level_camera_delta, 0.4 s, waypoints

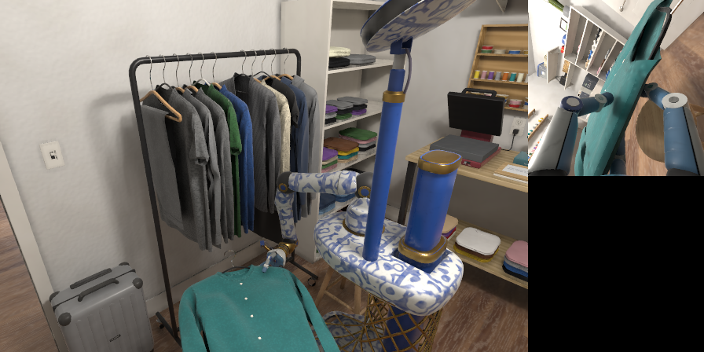R -8 909 1065, -49 -1 -87, -4 100 1, 43, tips 0 -13 144, 32 18 147, -29 25 147. Camera 1633, 0 41 91, 100 1 0

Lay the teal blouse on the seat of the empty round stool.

R499598500498500500485t500526481i497486498m506477496
